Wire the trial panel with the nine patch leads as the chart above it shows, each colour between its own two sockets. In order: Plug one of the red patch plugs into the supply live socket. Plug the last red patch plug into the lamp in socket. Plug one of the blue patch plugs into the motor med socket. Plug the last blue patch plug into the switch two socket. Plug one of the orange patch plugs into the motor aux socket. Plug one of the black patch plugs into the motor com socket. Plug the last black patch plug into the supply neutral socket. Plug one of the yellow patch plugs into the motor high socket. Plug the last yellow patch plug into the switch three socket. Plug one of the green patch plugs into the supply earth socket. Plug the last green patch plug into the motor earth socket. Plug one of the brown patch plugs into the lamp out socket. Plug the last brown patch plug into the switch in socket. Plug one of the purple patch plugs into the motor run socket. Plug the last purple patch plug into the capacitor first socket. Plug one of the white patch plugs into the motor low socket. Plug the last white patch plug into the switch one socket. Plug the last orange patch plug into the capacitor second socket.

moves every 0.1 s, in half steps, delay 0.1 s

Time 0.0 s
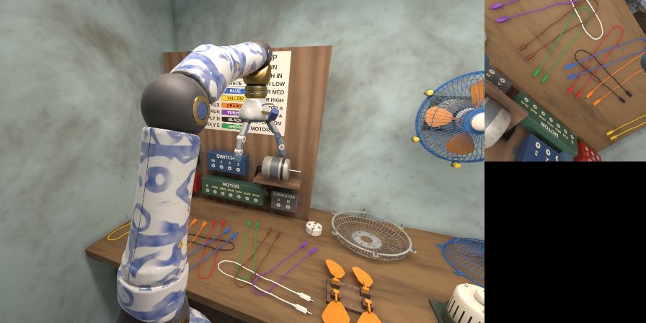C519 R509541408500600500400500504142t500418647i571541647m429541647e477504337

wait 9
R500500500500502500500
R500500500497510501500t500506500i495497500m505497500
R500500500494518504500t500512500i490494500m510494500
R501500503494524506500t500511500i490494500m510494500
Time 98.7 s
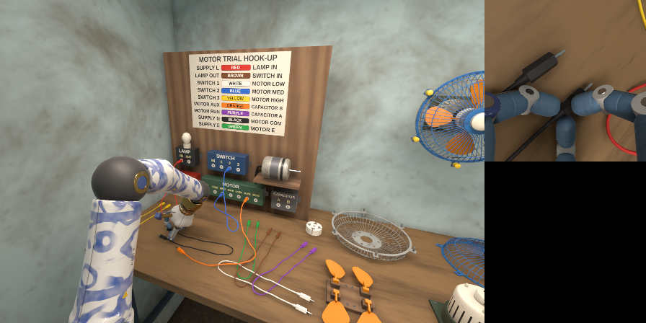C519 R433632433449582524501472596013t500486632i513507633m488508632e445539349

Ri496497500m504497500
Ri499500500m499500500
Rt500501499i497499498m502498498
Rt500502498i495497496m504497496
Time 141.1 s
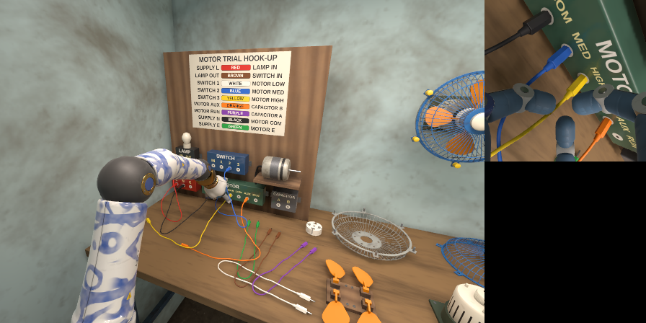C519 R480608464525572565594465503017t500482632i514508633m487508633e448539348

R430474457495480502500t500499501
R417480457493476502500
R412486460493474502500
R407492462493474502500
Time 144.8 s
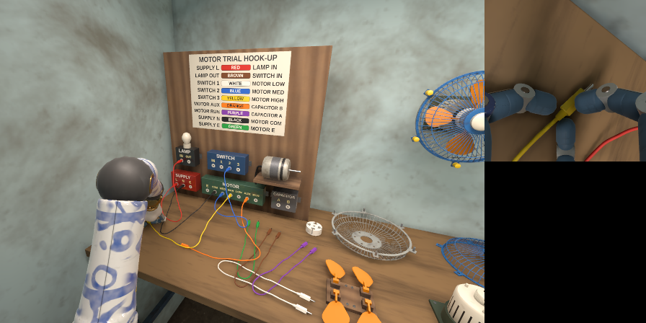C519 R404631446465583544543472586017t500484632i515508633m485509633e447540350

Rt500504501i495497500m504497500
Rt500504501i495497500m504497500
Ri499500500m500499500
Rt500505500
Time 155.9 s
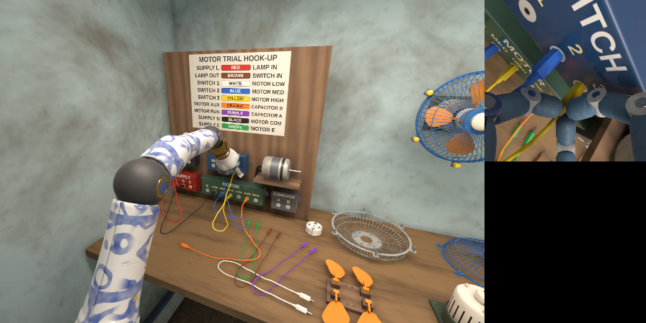C519 R493581467530572562594465496006t500488631i508505630m490506632e455540349

R490476461t500496501i502501501m499501500
R493480440497496501500
R500496426495494502500t500498500i503502500m498502500
R512518415494492504500
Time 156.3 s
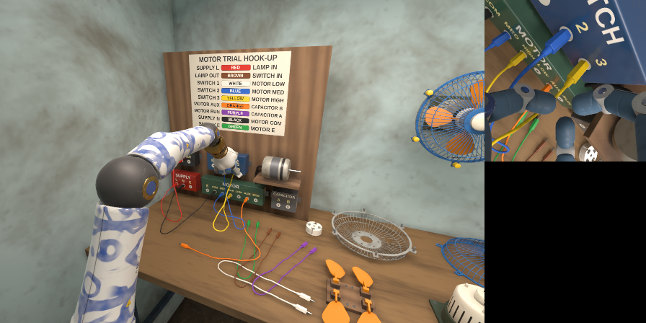C519 R492578457528573562594465498017t500482633i513508632m486508632e452537341

R523538415492488504500t500499500
R535558421490486503500
R543570435488486504500
R551580450488486504500m499500500
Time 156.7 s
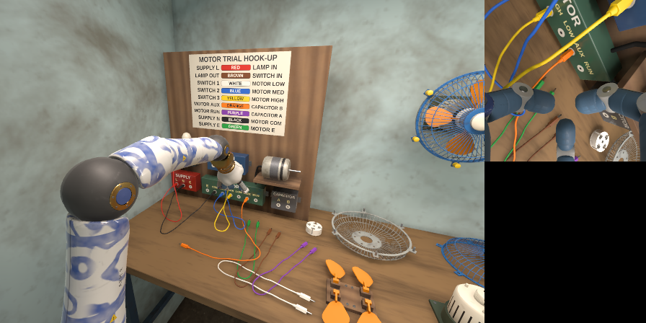C519 R497587440521576561594467508021t500481633i516509633m484510632e450533328

R555586462488486504500
R555584481490488503500
R550580496491490501500
R542572508493492502500
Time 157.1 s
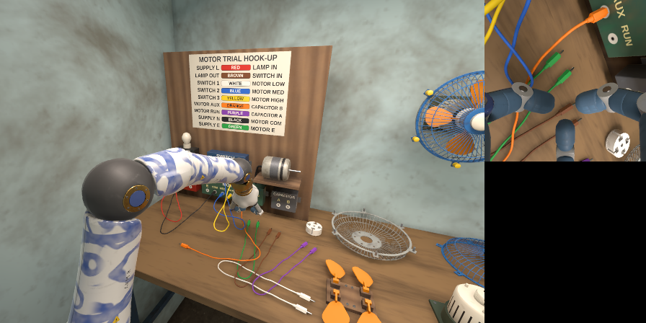C519 R507603433514581557594471518022t500481633i516509633m483510632e455534330

R531562515496494501500
R522552516
R512540515
R506522508500500500500
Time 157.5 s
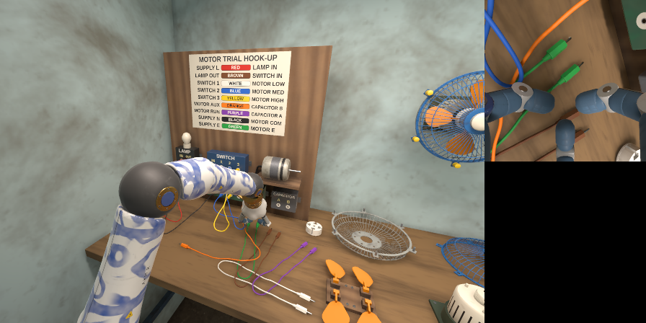C519 R515618436511583555593472523022t500481633i516509633m483510632e463538338

R501508504
hold
hold
hold
R502508507
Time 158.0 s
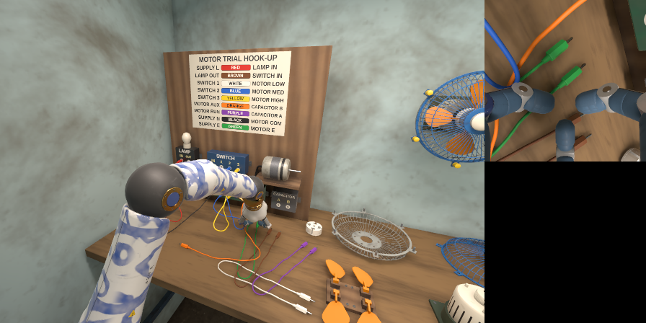C519 R515620437511583555593472524022t500481633i516509633m483510632e465539340

R505518516
R507528523500498500500
R506530525
R505532523
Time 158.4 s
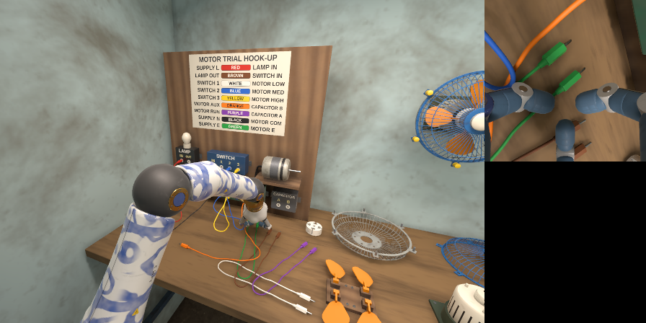C519 R516624440511583555593472524022t500481633i516509633m483510632e467541342

R504530518
R504526514
R501522509
R501516504
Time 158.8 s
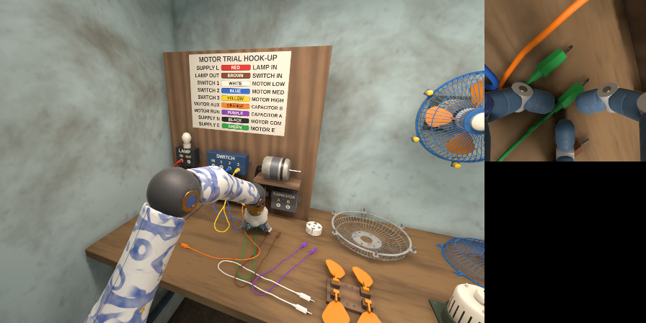C519 R517630444510583555593472524022t500481633i516509633m483510632e470544347

R499514502
R501514503
Rt500504501i496498500m504498501
Rt500504501
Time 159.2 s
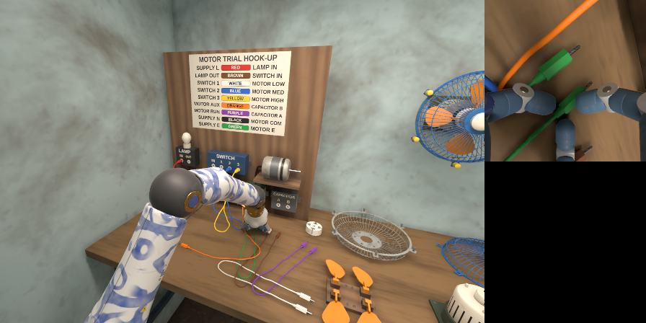C519 R517631444510583555593473524021t500482632i516509633m484510632e471544348

Rt500504501i496498500m504497500
Rt500504501i496497500m504497500
Rt500504501i496497500m504497500
R504510501t500504500i496497500m504497500
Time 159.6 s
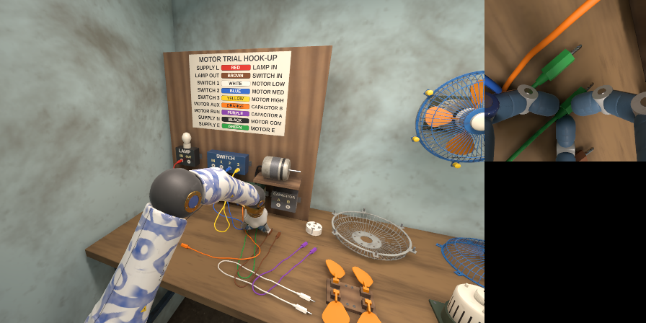C519 R516632444510583554593473525013t500485632i513507633m488508633e471544348

Rt500505500i499500500m500500499
Rt500505500i500501500
Rt500500499i499500499m501499499
Rt500501498i496497498m504497498
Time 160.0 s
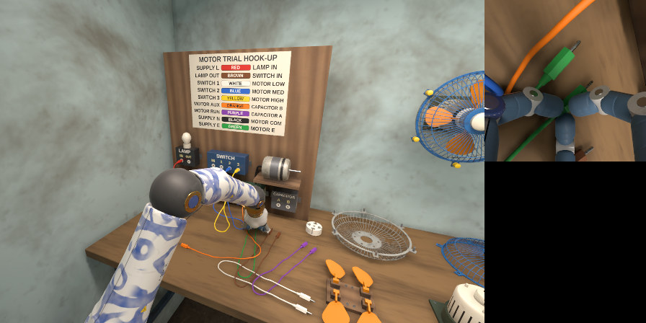C519 R517632444510583555593473524007t500490633i511507633m490506632e471544348

Rt500502498i494496497m506496497
hold
R502508501t500504498i494497497m506497496
R502504501
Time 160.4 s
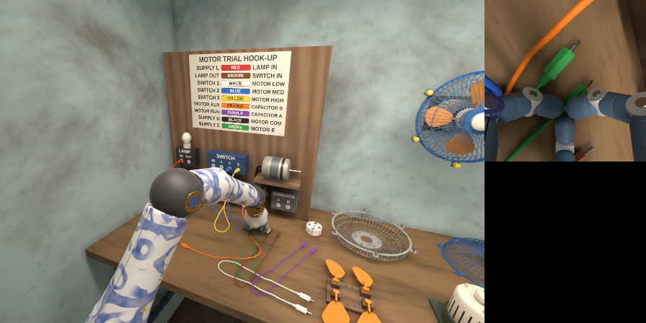C519 R517632444510583555593472524005t500489632i509505631m490505632e471544348

R502500501
R502494501
R500488500
R500478500i500500501m505496497
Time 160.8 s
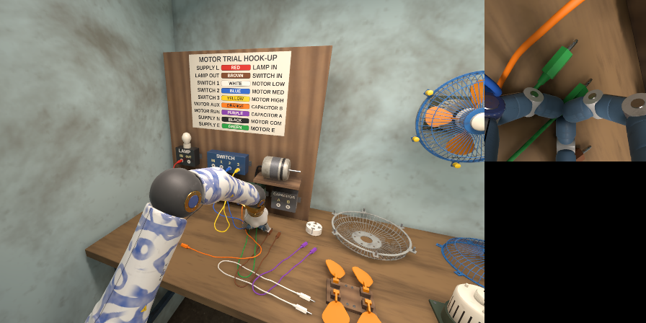C519 R517631445510583555593473524002t500490632i506503629m491506632e471544348

R500468500t500502499m504497498
R500460500
R500466500t500503498
R500484500m504497497
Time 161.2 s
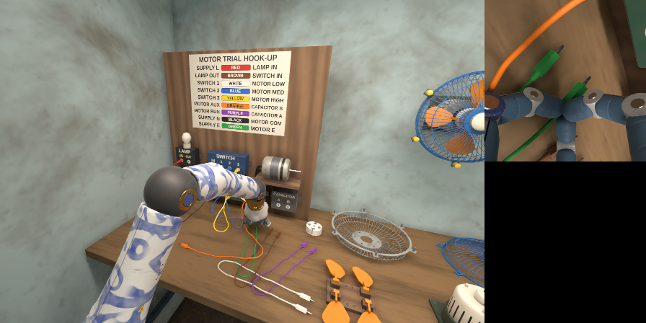C519 R517624445511583555593472524002t500490632i506503630m492506633e469543346

hold
hold
hold
hold
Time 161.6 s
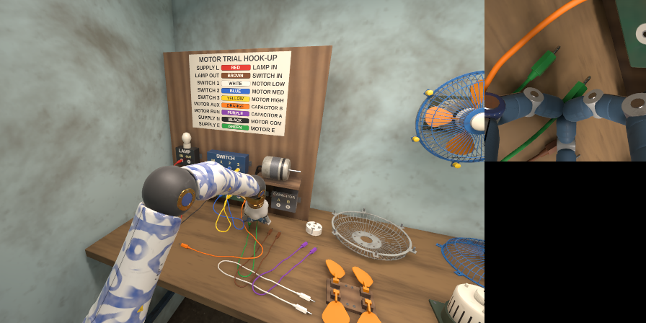C519 R517623445511583555593472524002t500490632i506503630m492506633e468543346

hold
R496482486504500499500t500504498i498499500m506496496
R491462471510502497500i498499499
R490444463514502496500
R491438459513502498500t500505497i497499498m506495495
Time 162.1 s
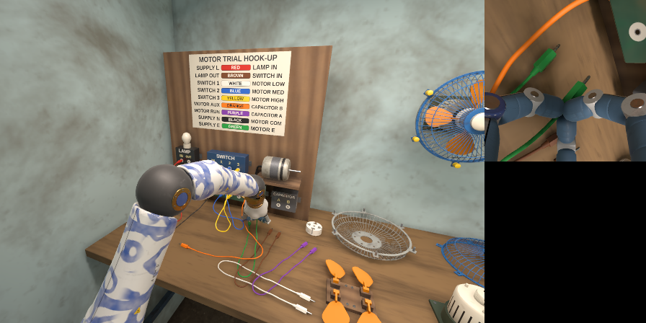C519 R517620443511582557593471523002t500490633i506503630m492506633e466540342

R493428453515502499500
R493418451516502497500
R497410448518504496500m507495495
R500408449518504496500t500505496i496498498m508494494
